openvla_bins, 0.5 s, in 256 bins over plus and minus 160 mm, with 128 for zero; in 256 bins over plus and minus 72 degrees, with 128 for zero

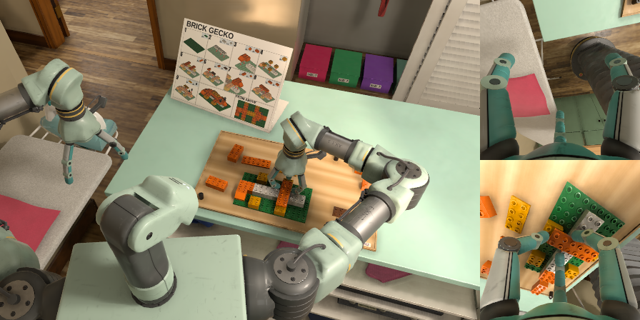R 143 71 1148, -2 63 78, -30 74 -61, 42, tips 0 -28 146, 25 15 147, -25 14 147. L -381 -9 967, -2 65 76, 100 -4 6, 142, tips 0 82 147, 71 -41 147, -71 -41 147. Base. Camera 970, 2 -65 -76

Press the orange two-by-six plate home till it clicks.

120 139 106 125 128 128 52 128 133 128 122 124 128 133 125 128 128 128 128 128 128 128 255 128 128 128 128 128 128 128 128 128 128 128 128
